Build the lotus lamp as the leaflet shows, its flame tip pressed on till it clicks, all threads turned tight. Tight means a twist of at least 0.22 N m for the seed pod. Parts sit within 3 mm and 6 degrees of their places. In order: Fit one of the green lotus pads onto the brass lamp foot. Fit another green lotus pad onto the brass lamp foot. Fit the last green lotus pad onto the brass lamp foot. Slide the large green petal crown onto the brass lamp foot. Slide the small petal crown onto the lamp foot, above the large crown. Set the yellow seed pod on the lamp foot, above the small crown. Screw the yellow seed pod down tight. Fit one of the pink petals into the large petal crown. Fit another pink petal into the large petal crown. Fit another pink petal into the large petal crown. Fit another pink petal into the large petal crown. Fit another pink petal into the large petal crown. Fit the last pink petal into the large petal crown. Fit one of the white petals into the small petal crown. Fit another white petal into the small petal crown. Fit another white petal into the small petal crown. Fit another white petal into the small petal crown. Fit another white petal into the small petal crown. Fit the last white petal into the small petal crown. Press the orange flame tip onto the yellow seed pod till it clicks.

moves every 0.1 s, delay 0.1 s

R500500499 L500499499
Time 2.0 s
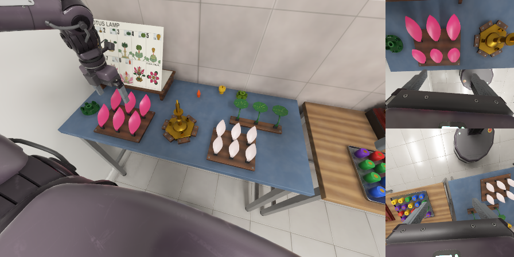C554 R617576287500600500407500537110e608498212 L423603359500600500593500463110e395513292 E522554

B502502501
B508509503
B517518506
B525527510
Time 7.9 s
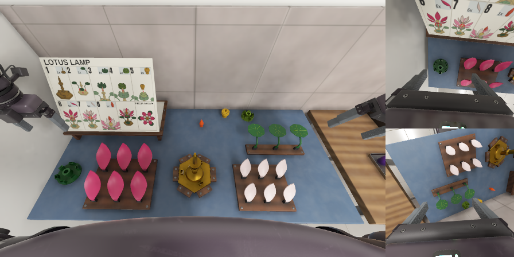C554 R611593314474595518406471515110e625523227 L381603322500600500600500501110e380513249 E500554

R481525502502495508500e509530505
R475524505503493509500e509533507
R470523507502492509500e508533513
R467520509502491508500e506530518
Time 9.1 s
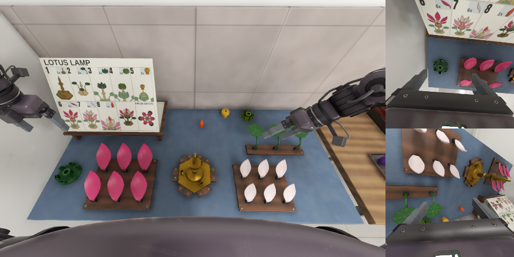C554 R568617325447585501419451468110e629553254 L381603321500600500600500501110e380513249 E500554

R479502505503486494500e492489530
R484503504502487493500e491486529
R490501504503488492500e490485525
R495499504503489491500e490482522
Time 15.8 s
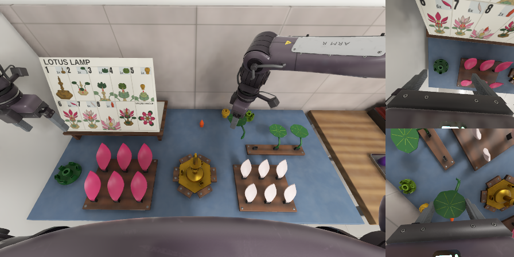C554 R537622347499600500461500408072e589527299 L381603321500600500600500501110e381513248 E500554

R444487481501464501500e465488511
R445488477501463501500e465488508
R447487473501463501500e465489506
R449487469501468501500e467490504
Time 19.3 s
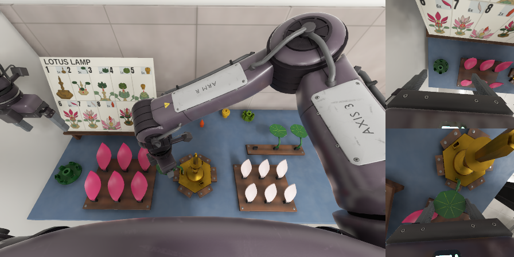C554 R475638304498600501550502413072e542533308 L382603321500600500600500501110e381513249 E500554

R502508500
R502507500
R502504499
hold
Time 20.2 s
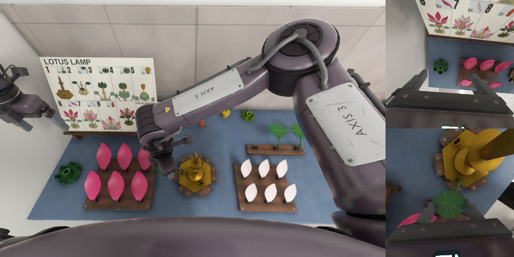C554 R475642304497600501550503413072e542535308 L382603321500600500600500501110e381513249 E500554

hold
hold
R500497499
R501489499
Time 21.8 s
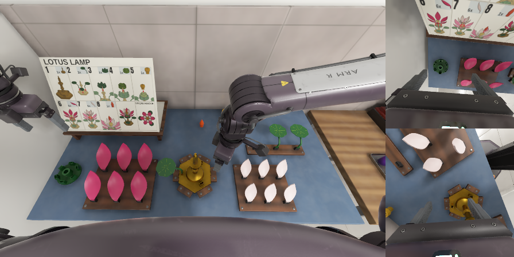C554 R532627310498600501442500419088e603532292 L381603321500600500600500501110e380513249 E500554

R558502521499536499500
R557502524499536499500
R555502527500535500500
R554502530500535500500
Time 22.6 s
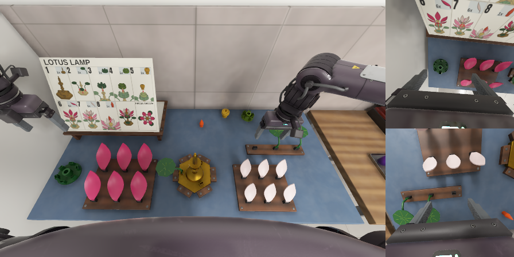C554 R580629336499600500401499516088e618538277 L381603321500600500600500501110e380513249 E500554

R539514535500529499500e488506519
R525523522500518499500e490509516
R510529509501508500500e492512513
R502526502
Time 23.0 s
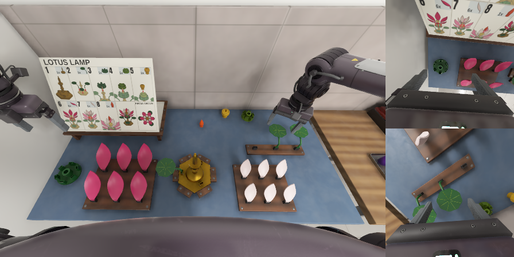C554 R594637348500600499413500550088e615542282 L381603321500600500600500501110e380513248 E500554

R499518499
R499509499
hold
hold
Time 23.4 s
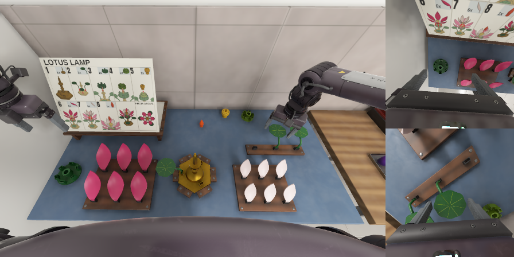C554 R594644349500600500414500551088e614544283 L381603321500600500600500501110e380513249 E500554

hold
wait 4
R499500499
hold
hold
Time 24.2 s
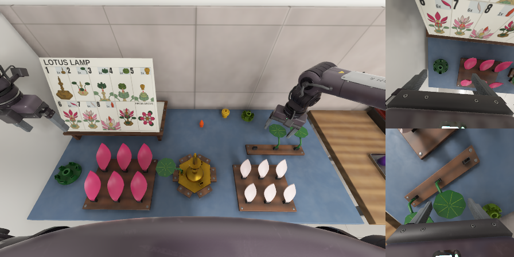C554 R594644349500600500414500550088e614544283 L381603321500600500600500501110e380513249 E500554

hold
R500499499500500500460
R500499499500500500460
R501499499500500500460
hold
R500499498500500500460
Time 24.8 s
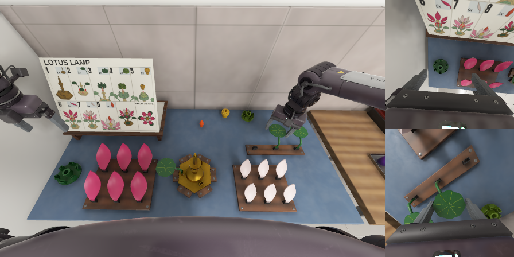C554 R594644349500600500414500550072e614544284 L381603321500600500600500501110e380513249 E500554

R500499498500500500490
R500495499500500500490
R500488499500500500490
R499477499500498500500
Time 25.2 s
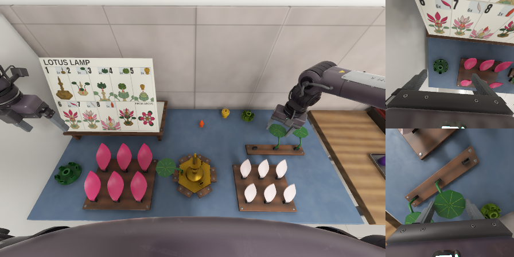C554 R594642349500600500414500550072e615544283 L381603321500600500600500501110e380513248 E500554

R498466498500495500500
R493468497500485500500
R485479495500469500500e496488502
R480490494500458499500e493487505
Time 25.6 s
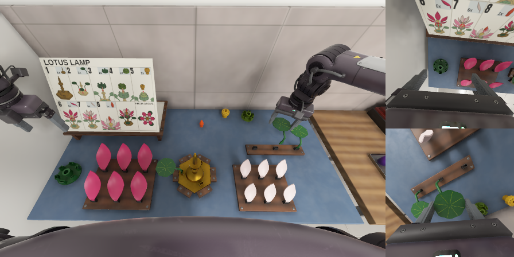C554 R590629348499600500404499526072e615538281 L381603321500600500600500501110e380513249 E500554

R478496493500454499500
R478499493500454500500
R479500493500455500500
R479499493500455500500e493492506
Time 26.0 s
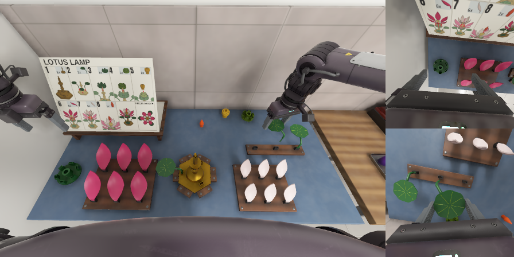C554 R581628345500600500409501458072e613535282 L381603321500600500600500501110e380513249 E500554

R479499493500454500500e491490507
R478498494500454500500e491491507
R478499494501455500500e491493507
R479499493501455500500
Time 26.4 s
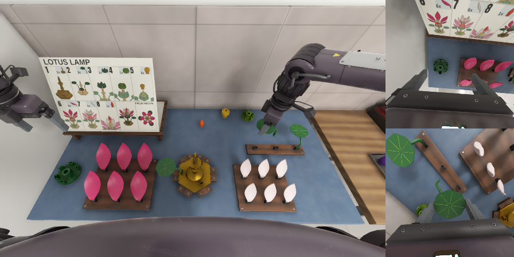C554 R571628343500600501459501409072e610531285 L381603321500600500600500501110e380513249 E500554

R479499493500454500500e493500508
R479499494500454499500e492501509
R479500493500454499500e490496509
R478499493500454500500e488493509
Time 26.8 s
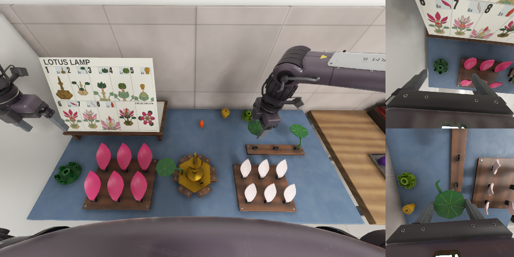C554 R563628340501600501519501402072e608530287 L381603321500600500600500501110e380513249 E500554

R478498493500455500500e489495508
R479499493501455499500e490501509
R479499494501454499500
R480499494500454500500
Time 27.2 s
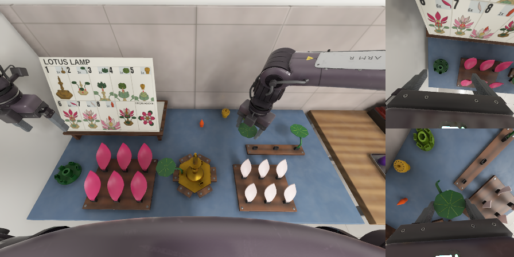C554 R551628337501600502584501445072e602528291 L381603321500600500600500501110e380513249 E500554

R480499493500455500500
R479499493500455499500
R479499493500454499500e486499510
R479499493500454499500
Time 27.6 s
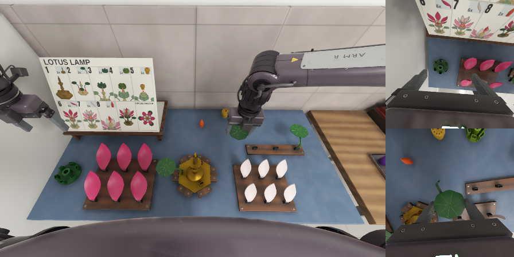C554 R542628335501600502599499513072e597526295 L381603321500600500600500501110e380513249 E500554

R479499493500455499500
R479499494501455499500
R480499494500454499500
R480499494500454499500e478489506
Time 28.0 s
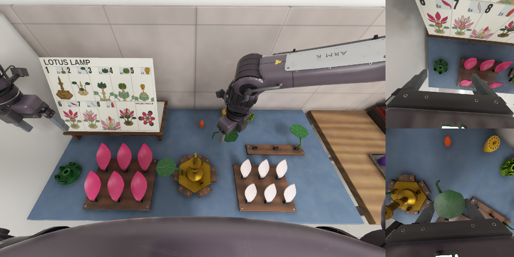C554 R532628332501600503567497574072e590523298 L381603321500600500600500501110e380513249 E500554

R479499493500454499500
R479499493500455499500
R479498493500455499500
R480500494500456499500
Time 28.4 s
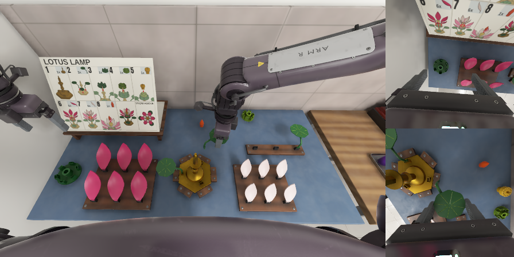C554 R523627330501600504503496600072e580518300 L381603321500600500600500501110e381513249 E500554

R481502494500458499500
R486506495500466499500
R491512496500478499500
R496513498500489500500e487503505
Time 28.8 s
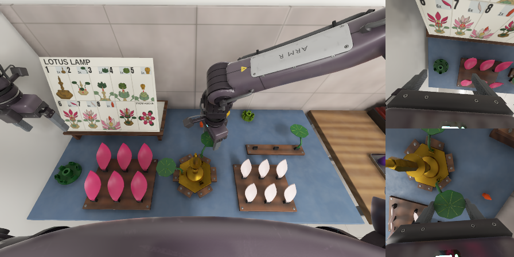C554 R516630328501600504454497589072e572517302 L382603321500600500600500501110e381513249 E500554

R499506499500496500500e492501502
hold
hold
hold
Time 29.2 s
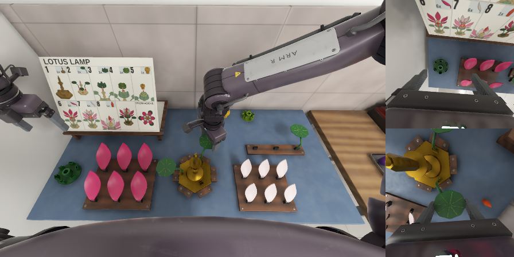C554 R515632328501600504451497587072e571517302 L382602321500600500600500501110e381513249 E500554

hold
hold
hold
R502500499
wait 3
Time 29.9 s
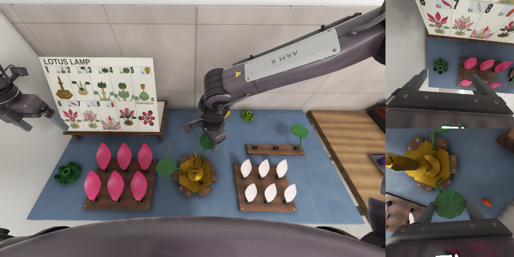C554 R515632328501600504451497587072e571517302 L382602321500600500600500501110e381513249 E500554

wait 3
R501504499501500501500
R501510499501500502500e506513505
R501513499500500502500e508521508
R502513500
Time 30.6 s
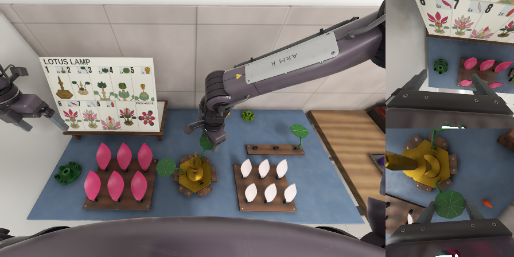C554 R515635328499600504451496587072e573522304 L382603321500600500600500501110e381513249 E500554

R501512499
R500510499
R500508499
R501506499
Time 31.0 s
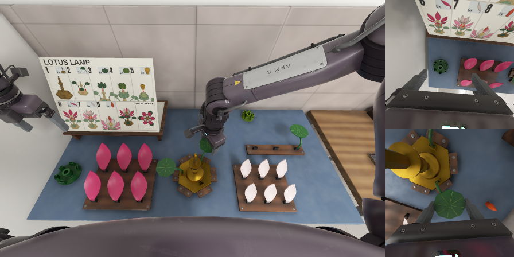C554 R516641328499600504451496587072e572526305 L381603321500600500600500501110e381513248 E500554

R501503499
hold
hold
R501501498500500500516
hold
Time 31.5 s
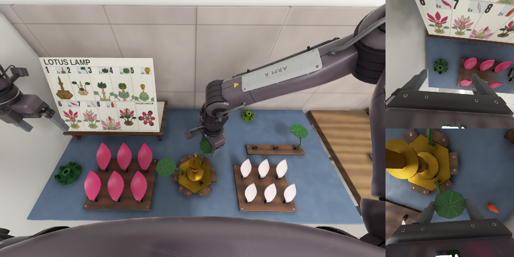C554 R516642328499600504451496587072e572526305 L381603321500600500600500501110e381513249 E500554

hold
hold
R501498499
R502490499
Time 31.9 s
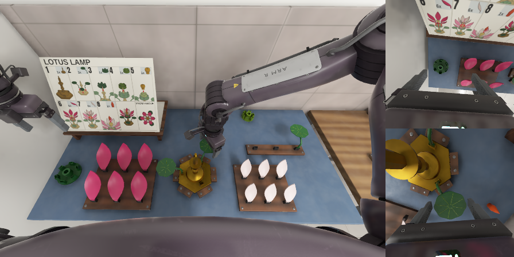C554 R516642328499600504451496587088e572526305 L382603321500600500600500501110e381513249 E500554

R504481499500504500500
R513476501500517501500
R524477502500530502500
R532486505500540502500
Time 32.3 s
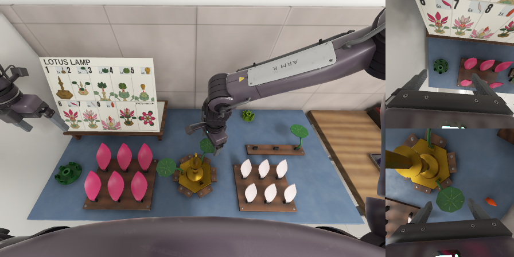C554 R518635328499600504461496592088e577523303 L382603321500600500600500501110e381513248 E500554

R536495506499545501500
R537499506498547501500e526508490
R536499506499547501500e526508489
R536498506500547501500e525509488
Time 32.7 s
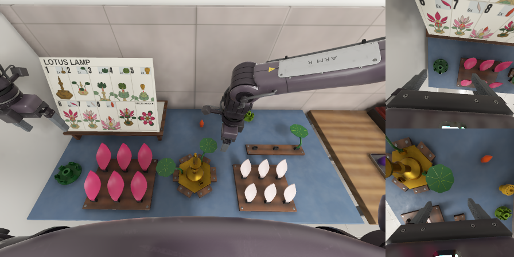C554 R533632331499600503527497596088e591525298 L381603321500600500600500501110e380513249 E500554

R537499506499547501500e524509487
R537499506499547501500e522510487
R536499506500547501500e520510487
R536498507500547501500e519509486
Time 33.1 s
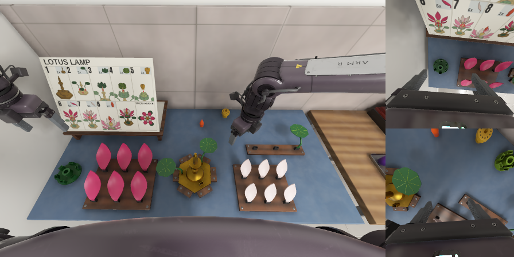C554 R550631334499600502589500546088e605530290 L381603321500600500600500501110e380513249 E500554

R537498507499547501500e517509487
R537499506499547501500e515509488
R536499506499547501500e512507489
R536499506499548500500
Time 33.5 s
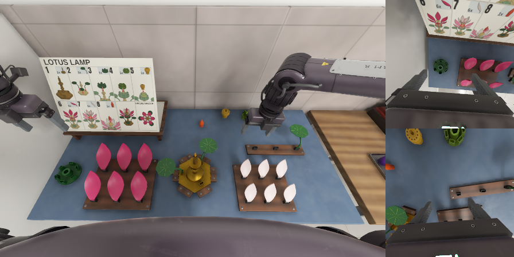C554 R566631338499600502597502475088e612534283 L381603321500600500600500501110e380513249 E500554

R536498506500547500500
R537499506500547500500
R537499506499547500500
R536499506499547500500
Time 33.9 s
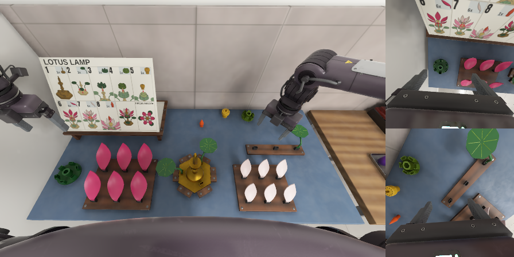C554 R581630341499600502563502422088e616537279 L381603321500600500600500501110e380513249 E500554

R535498507500547500500e504503495
R535498506500547500500e503502496
R536498506500547500500e501505500
R536499506499547500500e500504501
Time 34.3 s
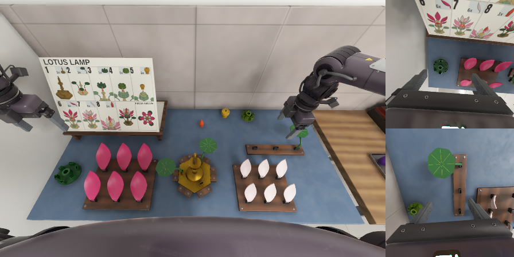C554 R598630345500600501486501401088e619540276 L381603321500600500600500501110e380513249 E500554

R536500506499547500500
R535503507500546500500
R532510505500543500500
R521521502500528500500
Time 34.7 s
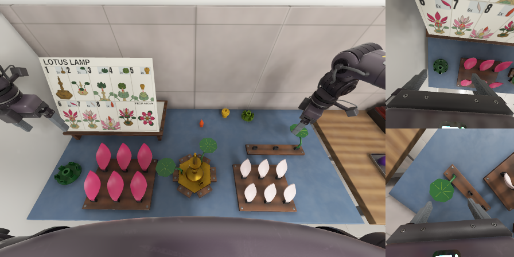C554 R612630348499600500430500429088e619542276 L381603321500600500600500501110e380513249 E500554

R509529501500512499500
R502526500500504499500
R500518500
R499509499
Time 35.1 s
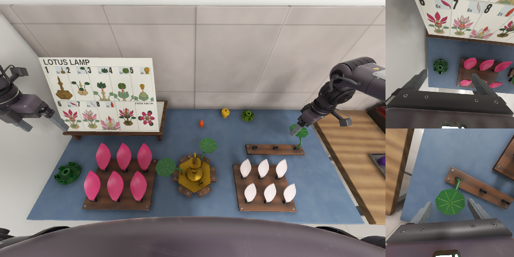C554 R618641349500600500413500451088e618547279 L381602321500600500600500501110e380513248 E500554

hold
hold
hold
hold
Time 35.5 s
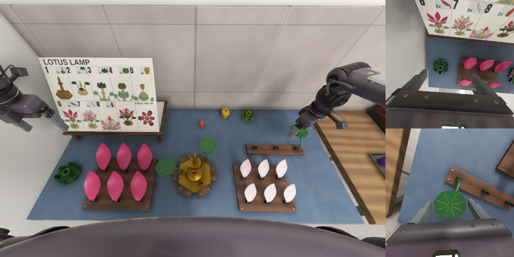C554 R618644349500600500413500451088e618548279 L381603321500600500600500501110e380513249 E500554

hold
hold
R499499499
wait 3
R500499499500500500460
R500499499500500500460
R500499498500500500460
hold
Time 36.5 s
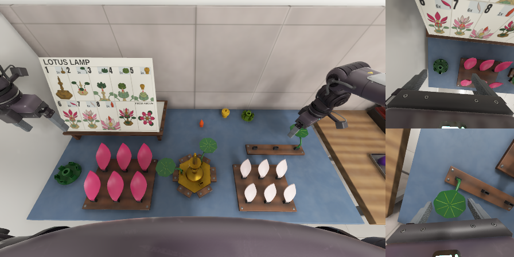C554 R618644349500600500413500450088e618548279 L381602321500600500600500501110e380513249 E500554

R500499499501500500460
R500499499501500500490
R500495499500500500490
R500488499500500500490
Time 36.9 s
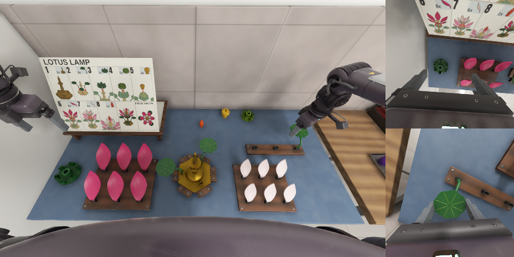C554 R618643349500600500413500450072e618547279 L381602321500600500600500501110e380513249 E500554

R498477498500498500500e499489500
R495465496500495500500e501484496
R484464489500485500500
R469473478499469500500
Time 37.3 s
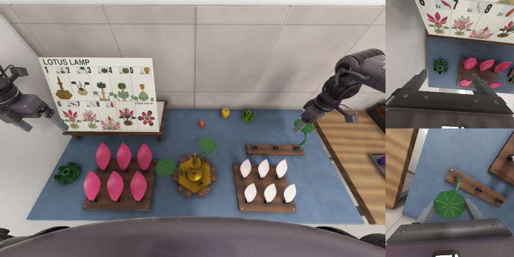C554 R616632348500600501417500445072e619543277 L381602321500600500600500501110e380513248 E500554

R459482471499458500500
R455486469499454500500
R454489469499453500500e503493492
R454490470499453501500e499487497
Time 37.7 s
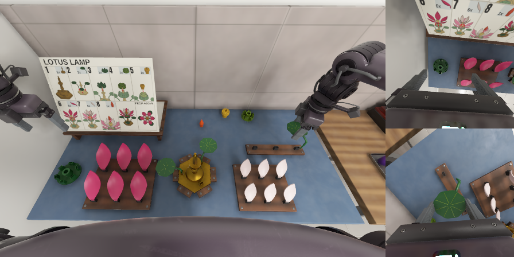C554 R598624336501600500466500406072e623540269 L381602321500600500600500501110e380513249 E500554

R453490469498453501500e498488500
R453490468499453501500e496491503
R454490469499453501500e494488506
R454490469499453501500e490482510
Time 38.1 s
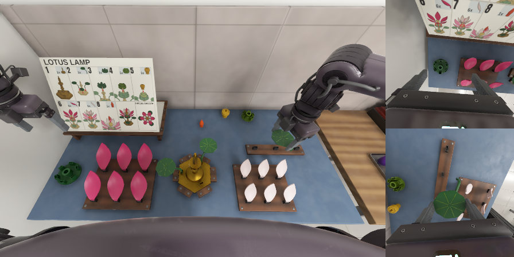C554 R575619321501600499545499411072e622534268 L381603321500600500600500501110e380513249 E500554

R454490469499453501500e488482513
R455491469498453501500e485483517
R454493469498453501500e482483521
R454495469498453501500e477483525
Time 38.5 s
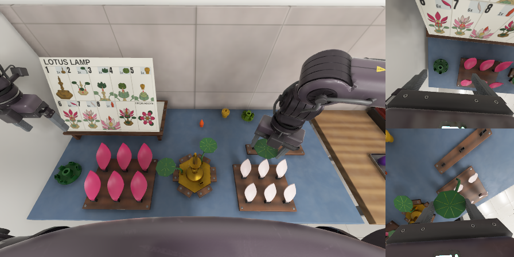C554 R558616309502600498589498455072e618528272 L381603321500600500600500501110e380513249 E500554

R454500469498453502500e473484527
R454507469498453502500
R454513469499454502500
R454519469499454502500
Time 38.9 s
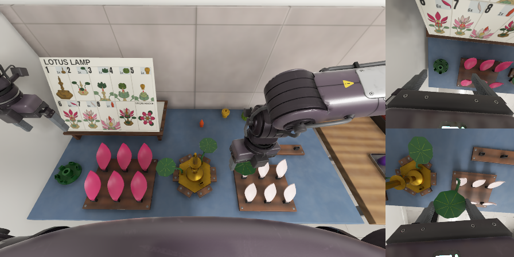C554 R535618294502600498594499534072e602521288 L381603321500600500600500501110e380513249 E500554

R455523470498455502500
R458525472498458502500
R467524478499468502500
R481521486499481502500
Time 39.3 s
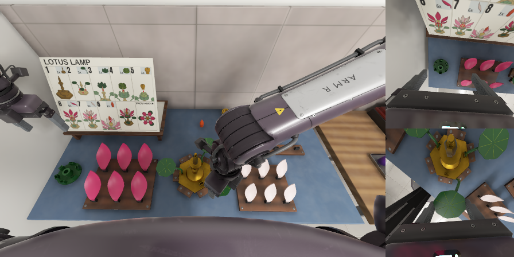C554 R519627283503600497560501580072e583522301 L381603321500600500600500501110e381513249 E500554

R492515493499491502500
hold
R500501499
hold
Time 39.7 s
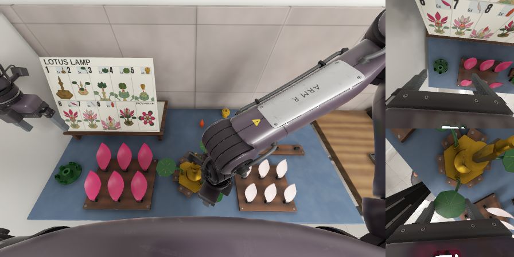C554 R516632281502600496550503587072e575527305 L382603321500600500600500501110e381513249 E500554

hold
hold
hold
hold
hold
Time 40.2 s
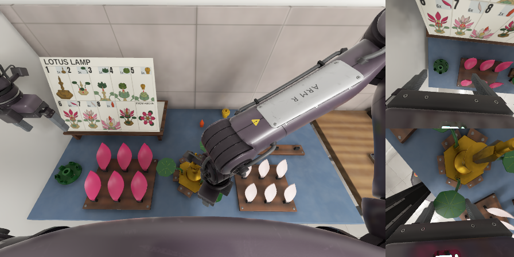C554 R515633281502600496550503587072e575527305 L382603321500600500600500501110e381513249 E500554

R502500499
hold
hold
hold
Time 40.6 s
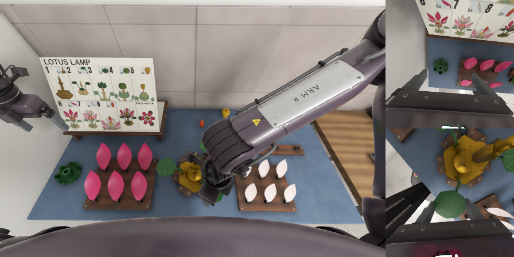C554 R516633281501600496550503586072e575527305 L382603321500600500600500501110e381513249 E500554

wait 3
R501506499501500500500
R500514499
R500516500501501501500
R501515500
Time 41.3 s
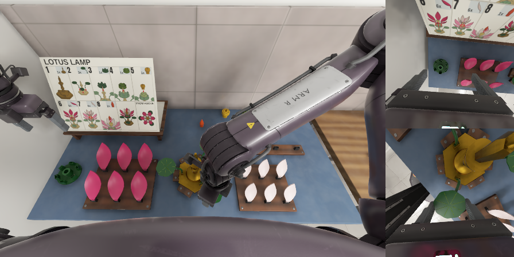C554 R515637281501600497550502586072e573529306 L382603321500600500600500501110e381513249 E500554

R502513499
R501510499
R501505499
hold
